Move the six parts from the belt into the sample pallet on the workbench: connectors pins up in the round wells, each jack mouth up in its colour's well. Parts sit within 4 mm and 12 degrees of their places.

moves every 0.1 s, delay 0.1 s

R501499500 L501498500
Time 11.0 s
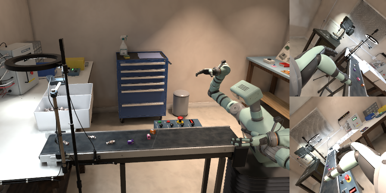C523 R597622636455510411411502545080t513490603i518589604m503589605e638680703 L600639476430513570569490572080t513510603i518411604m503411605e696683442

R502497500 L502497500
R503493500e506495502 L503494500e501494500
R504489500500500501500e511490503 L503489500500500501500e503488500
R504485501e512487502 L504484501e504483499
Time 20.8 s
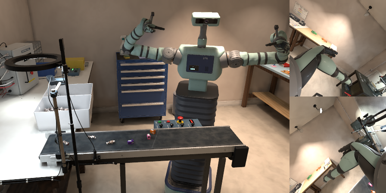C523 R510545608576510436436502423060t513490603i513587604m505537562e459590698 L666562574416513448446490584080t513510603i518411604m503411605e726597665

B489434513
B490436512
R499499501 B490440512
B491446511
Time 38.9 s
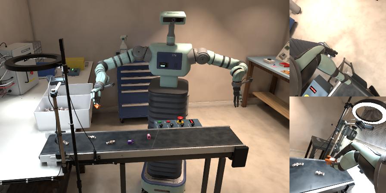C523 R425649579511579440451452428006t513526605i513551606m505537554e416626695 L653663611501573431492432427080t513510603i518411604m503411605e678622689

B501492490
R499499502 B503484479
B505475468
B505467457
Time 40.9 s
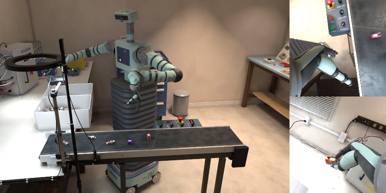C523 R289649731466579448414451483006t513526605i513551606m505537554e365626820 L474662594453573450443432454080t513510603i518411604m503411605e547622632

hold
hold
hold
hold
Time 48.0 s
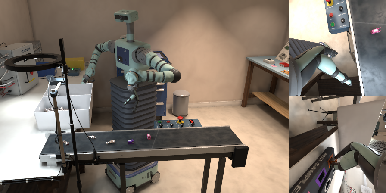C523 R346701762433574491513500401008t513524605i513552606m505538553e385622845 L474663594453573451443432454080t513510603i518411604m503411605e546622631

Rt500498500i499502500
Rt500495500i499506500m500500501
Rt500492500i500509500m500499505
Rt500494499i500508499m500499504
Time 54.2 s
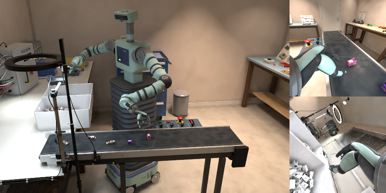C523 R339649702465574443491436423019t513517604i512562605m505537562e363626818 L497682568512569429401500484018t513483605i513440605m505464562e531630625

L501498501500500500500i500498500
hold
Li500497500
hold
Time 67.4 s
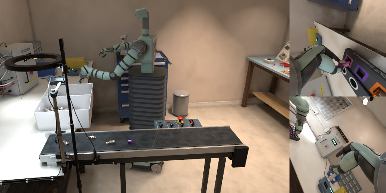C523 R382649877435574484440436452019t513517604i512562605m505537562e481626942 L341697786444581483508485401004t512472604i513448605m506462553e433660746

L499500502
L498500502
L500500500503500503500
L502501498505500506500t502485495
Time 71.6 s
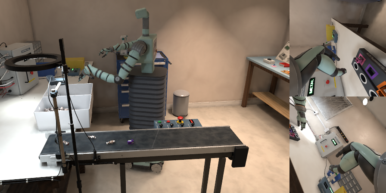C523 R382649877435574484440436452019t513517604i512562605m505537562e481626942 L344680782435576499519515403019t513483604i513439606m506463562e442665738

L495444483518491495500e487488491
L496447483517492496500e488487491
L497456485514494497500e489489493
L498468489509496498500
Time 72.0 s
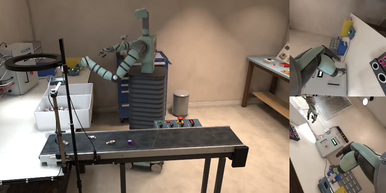C523 R382649877435574484440436452019t513517604i512562605m505537562e481626942 L341656776441580511534537414019t513483604i513439606m506463562e437660734

L499482494505498499500
L500492498502499500500
hold
hold
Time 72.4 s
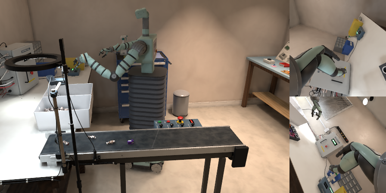C523 R382649877435574484440436452019t513517604i512562605m505537562e481626942 L341647773442580516538544419019t513483604i513439606m506463562e434657732

hold
Lt500501500i500498500m500500501
Lt500507501i501491501m499500510
Lt500516501i503485501m498488529
Lt500522500i506477499m499469540
Lt500522498i505480498m500451533
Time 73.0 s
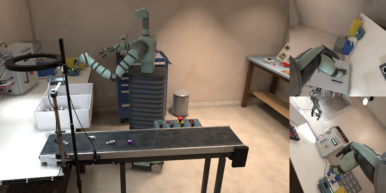C523 R382649877435574484440436452019t513517604i512562605m505537562e481626942 L341647773442580516538544419035t513492606i514428607m504460581e434657732

Li505487497m501461516
Lm501473503
Lm501488499
hold
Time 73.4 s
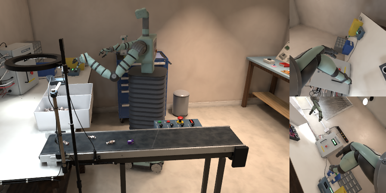C523 R382649877435574484440436452019t513517604i512562605m505537562e481626942 L341647773442580516538544419080t513509604i520412604m505417606e434657732

B500502502
Li500500501 B502507507
B505515513
B507523521
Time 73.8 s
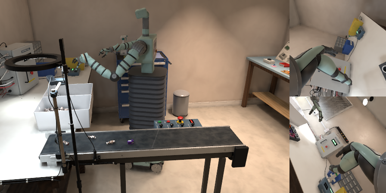C523 R381649876435574483440436452019t513517604i512562605m505537562e479626941 L341647771442580515539544419080t513510603i520411604m505411605e435657730

L498501493 B508531528
B510538534
B512545540
B513550546
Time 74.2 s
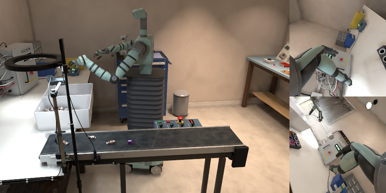C523 R368649849437574477445436446019t513517604i512562605m505537562e457626920 L339647740441580510547544423080t513510603i520411604m505410605e437657706

B513555551
B514560554
B515564557
B516566560
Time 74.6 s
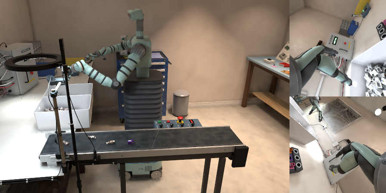C523 R355649804441574467454436438019t513517604i512562605m505537562e431626887 L343647692440580500558544432080t513510603i520411604m505410605e446657672

B516567561
B516567561
B516567561
B516565559
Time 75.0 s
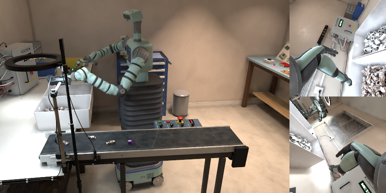C523 R349649748448574457467437430019t513517604i512562605m505537562e407626844 L358647636441580489570544444080t513510603i520411604m505410605e463657636

B515563557
B514559553
B513554549
B513549545
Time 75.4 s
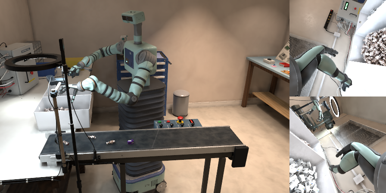C523 R352649702455574450478437426019t513517604i512562605m505537562e396626813 L378647593443580480578544455080t513510603i520411604m505410605e478657614

B511543539
Li500499500 B509537533
B508529527
B506521520
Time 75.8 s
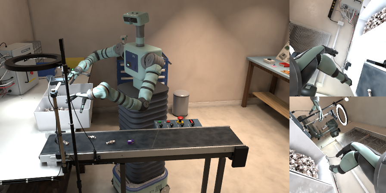C523 R360649663462574444488437424019t513517604i512562605m505537562e389626777 L400647558446580473583544466080t513510603i520411604m505410605e498657591

B504514513
hold
hold
hold
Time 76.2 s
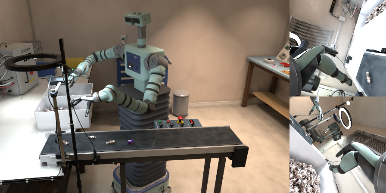C523 R363649654464574443490437423019t513517604i512562605m505537562e388626771 L407647551447580471584544469080t513510603i520411605m505410605e502657588

hold
hold
hold
hold
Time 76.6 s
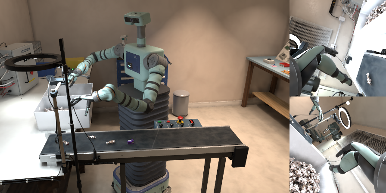C523 R362649656464574443490436424019t513517604i512562605m505537562e388626771 L406647552447580471584544468080t513510603i520411605m505410605e501657588

B507502500
B519506500
B526509500
B524508500
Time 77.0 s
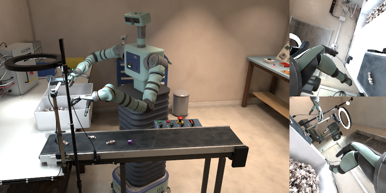C523 R360648653464573443491436424019t513517604i512562605m505537562e384626765 L404646549447579470584544468080t513510603i520411605m505410605e497657582

B514504500
hold
hold
hold
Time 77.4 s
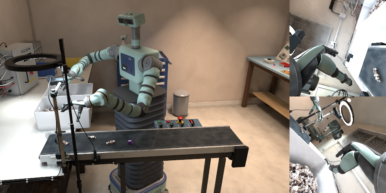C523 R354650644465575444490437423019t513517604i512562605m505537562e381626762 L397649540448580472584544469080t513510603i520411605m505410605e495658579

hold
hold
hold
hold
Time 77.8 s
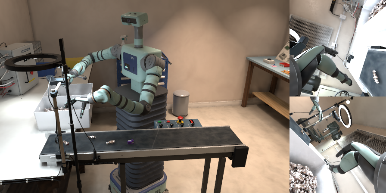C523 R356648648464574443490436424019t513517604i512562605m505537562e381626762 L400646544447580471584544468080t513510603i520411605m505410605e495657580

hold
hold
L504501501504498500500t500498501i500502501m500503501
L501508496510495499500t500493501i500508501m500509500
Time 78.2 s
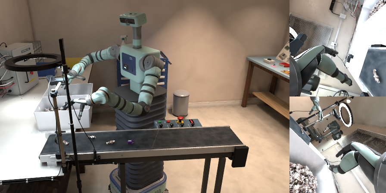C523 R356649646464574443490436423019t513517604i512562605m505537562e381626763 L399647543447580472584544469080t513510603i520412605m505411605e495658580

L499516490517491499500t500489501i500512501m500512500
L499522486523488499500t500488501i500511500m500511500
L500524485526486498500i500510499m500512500
L501524486527485499500t500493499i500510499m500512500
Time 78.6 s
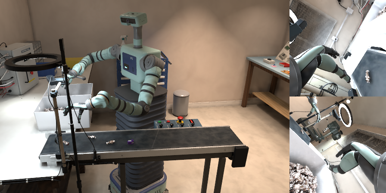C523 R355649646464574443490436423019t513517604i512562605m505537562e381626762 L399656539452587489588548496063t513499606i520424606m505423605e493658581

R502498501 L502523487527483500500t500496498i500510500m500512500
L502523488527482500500t500493499i500505500m500505500
L501524488527482500500t500498500i500501500m500501500
L501525487526482500500t500495500i500503500m500503499
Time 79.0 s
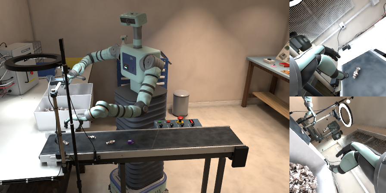C523 R356649647464574443490436423019t513517604i512562605m505537562e381626762 L399667534452587514584540537045t513492604i520434605m505434605e491658583

L501527488525483500500t500498500i500502500m500502500e491501506
L502527489523484500500t500495500e491501506
L503520492517487500500t500499500
L503512495510491500500t500493500i500503500m500503500
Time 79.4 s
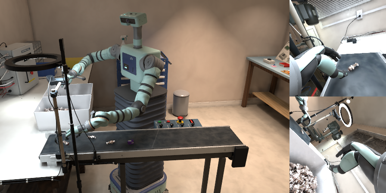C523 R355649646464574443490436423019t513517604i512562605m505537562e381626762 L399678529447579531572522566041t513489604i520436605m505436605e488659584

L502505498504495500500t500498500i500501500m501500500
Lt500496500i500502500m500501500
L501498500500500500500t499500500i500499500m500499500
Lt499500500
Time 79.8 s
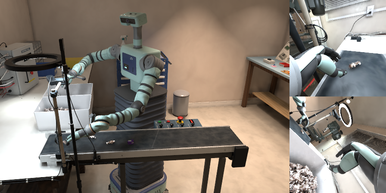C523 R356649647464574443490436423019t513517604i512562605m505537562e381626762 L399681528444575534566516573035t513485605i520437605m506437605e487659585

Lt500501500m500499500
Li500499500
hold
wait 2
L498501503500499500500
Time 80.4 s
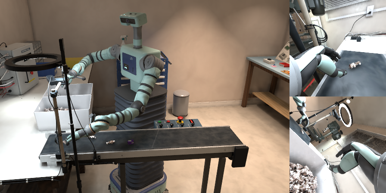C523 R355649646464574443490436423019t513517604i512562605m505537562e381626762 L399681528444575534566516573037t513486605i520436605m505436605e487659585

L493504507500498500500
L488507511500497500500
L484509513500496501500
L485510512500496501500
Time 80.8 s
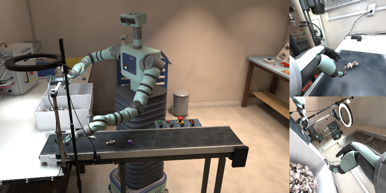C523 R355649646464574443490436423019t513517604i512562605m505537562e381626762 L395684531443575532564516576037t513486605i520436605m505436605e486660587

L488510510500497500500
L493509507
L497507504
L499505502
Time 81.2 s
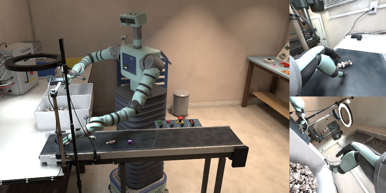C523 R355649647464574443490436423019t513517604i512562605m505537562e381626762 L390689535442575531561516578037t513486605i520436605m505436605e483661590

L500503501
L500503501t499500500
Lt498500500
hold
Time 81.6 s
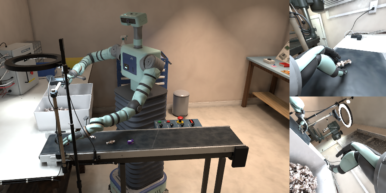C523 R356649647464574443490436424019t513517604i512562605m505537562e381626762 L390690535441575531561516578036t515485604i520436605m505436605e482660590

Lt497501500
Lt496501500
hold
Lt497498500i500502500m500503500
L500501501t498496500i500505500m500505500
Lm500505500
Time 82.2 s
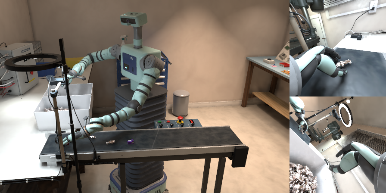C523 R356649647464574443490436424019t513517604i512562605m505537562e381626762 L390690535442575531561515578036t515485604i520436605m505436605e482660590

Lt498496500i500504500m500505500
Lt498496500i500504500m500505500
L501500501i500504500m500505500
Lt498496500i500504500m500505500
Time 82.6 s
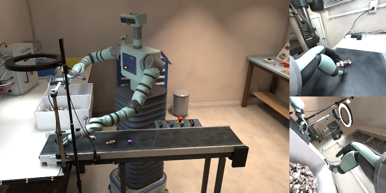C523 R355649647464574443490436424019t513517604i512562605m505537562e381626762 L390690535442575531561515578027t515482604i520442605m505443605e482660590

Lt498496500i500505500m500505500
L501500500t498495500m500505500
Lt498495500i500505500m500506500
Lt499495500i500505500m500506500
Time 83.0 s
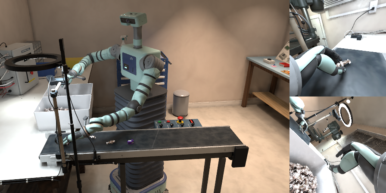C523 R355649647464574443490436423019t513517604i512562605m505537562e381626762 L389690535441575530561516578017t514477605i520447605m506447606e482660590

Lt499500500i500505500m500502499
Lt499496499i500501499m499504498
L501499501t500488496i499504498m499507496
L501496501t501481494i498508497m499510496
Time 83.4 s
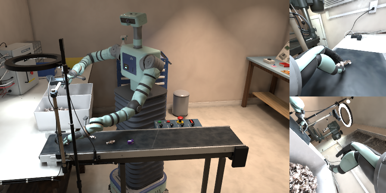C523 R355649647464574443490436423019t513517604i512562605m505537562e381626762 L389690535441575530561516578015t514477605i520450606m506448606e482660590

L502488501
L502480502t501486496i499506498m499508497
L502469505496501501500
L503459510493502502500
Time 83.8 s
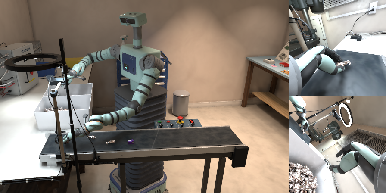C523 R355649646464574443490436423019t513517604i512562605m505537562e381626762 L390684535442575530561516578012t513475604i520450605m505450606e483661591

L504450515490502504500t501485495i499506498
L505446518488502504500t501483494i499507497m500508496e510505501
L506446519490500505500t502481493i498508497m500509496e509503500
L506450517493498506500t502480493i498509497
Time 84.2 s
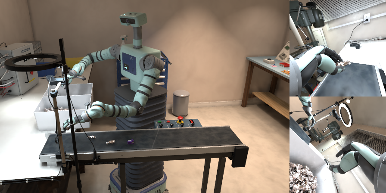C523 R355649647464574443490436423019t513517604i512562605m505537562e381626762 L391665541439577520562530573012t513475604i520450605m505450605e486664592

L505461511496497506500m500511495
L503475507499498505500
L502487504500499503500t501484495i499506498m499509496
Lt501487496i499505498m499508497
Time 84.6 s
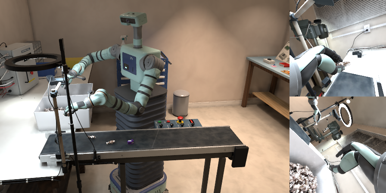C523 R355649647464574443490436423019t513517604i512562605m505537562e381626762 L392649546433573512556539573010t513473604i519452605m506450605e486664594

hold
hold
B499498498
L501498500 B497492491
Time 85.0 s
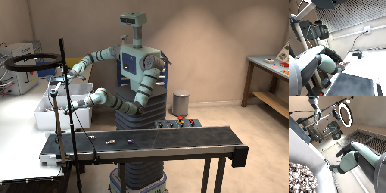C523 R355649646464574443490436423019t513517604i512562605m505537562e381626762 L392648546432572512555540573010t513474604i519452605m505450606e486665594

B494484481
B490475472
B486467463
B483459454
